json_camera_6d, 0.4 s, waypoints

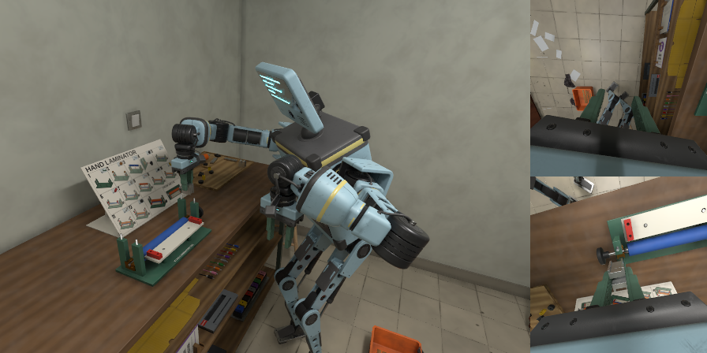R -302 36 1170, -5 91 41, -39 35 -85, 23. L 39 175 840, -5 91 41, -80 -28 53, 48. Base. Camera 719, 5 -91 -41
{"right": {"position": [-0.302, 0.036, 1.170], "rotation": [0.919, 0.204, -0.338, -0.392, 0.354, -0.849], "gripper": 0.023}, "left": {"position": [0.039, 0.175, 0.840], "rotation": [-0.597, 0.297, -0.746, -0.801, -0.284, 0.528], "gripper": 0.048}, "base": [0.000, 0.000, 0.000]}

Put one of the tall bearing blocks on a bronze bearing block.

{"right": {"position": [-0.302, 0.041, 1.167], "rotation": [0.922, 0.200, -0.332, -0.384, 0.353, -0.853], "gripper": 0.000}, "left": {"position": [0.039, 0.174, 0.840], "rotation": [-0.596, 0.297, -0.746, -0.801, -0.284, 0.527], "gripper": 0.048}, "base": [0.000, 0.000, 0.000]}
